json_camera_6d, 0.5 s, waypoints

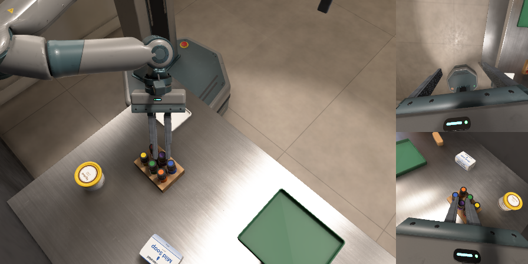R -94 56 838, 1 93 36, -100 1 0, 21. L 331 -342 774, 0 48 88, -55 73 -39, 128. Camera 841, 0 -48 -88
{"right": {"position": [-0.094, 0.056, 0.838], "rotation": [0.007, 0.364, -0.931, -1.000, 0.008, -0.004], "gripper": 0.021}, "left": {"position": [0.331, -0.342, 0.774], "rotation": [0.833, 0.486, -0.266, -0.554, 0.733, -0.395], "gripper": 0.128}}

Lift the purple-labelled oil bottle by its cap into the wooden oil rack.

{"right": {"position": [-0.094, 0.056, 0.839], "rotation": [-0.001, 0.356, -0.934, -1.000, 0.012, 0.005], "gripper": 0.034}, "left": {"position": [0.331, -0.341, 0.774], "rotation": [0.833, 0.485, -0.266, -0.553, 0.733, -0.396], "gripper": 0.128}}
